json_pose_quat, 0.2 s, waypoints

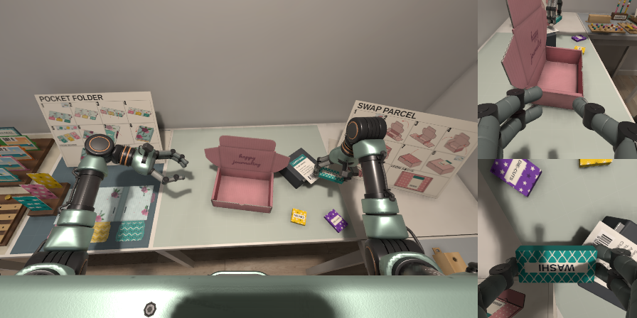R 482 -334 912, -1 0 -100, 32 95 0, 80, tips 0 -50 146, 12 48 146, -12 47 147. L 467 192 969, -1 -88 -47, -100 1 0, 34, tips 0 26 145, 12 -25 147, -12 -25 147. Base. Head 0 56. Camera 124 0 1545, 56 0 -83, 0 -100 0
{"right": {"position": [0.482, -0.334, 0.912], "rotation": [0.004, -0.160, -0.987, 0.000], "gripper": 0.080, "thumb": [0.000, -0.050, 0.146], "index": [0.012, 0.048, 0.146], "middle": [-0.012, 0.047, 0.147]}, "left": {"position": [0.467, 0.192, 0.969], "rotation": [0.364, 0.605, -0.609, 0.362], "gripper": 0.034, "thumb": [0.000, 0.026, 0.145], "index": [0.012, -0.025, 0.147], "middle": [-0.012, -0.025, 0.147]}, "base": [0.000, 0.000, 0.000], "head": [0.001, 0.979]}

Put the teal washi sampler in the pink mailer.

{"right": {"gripper": 0.066, "thumb": [0.000, -0.038, 0.145], "index": [0.012, 0.038, 0.146], "middle": [-0.012, 0.038, 0.146]}, "left": {"position": [0.467, 0.191, 0.969], "gripper": 0.033, "index": [0.012, -0.025, 0.146], "middle": [-0.012, -0.024, 0.147]}, "base": [-0.001, 0.001, 0.002]}
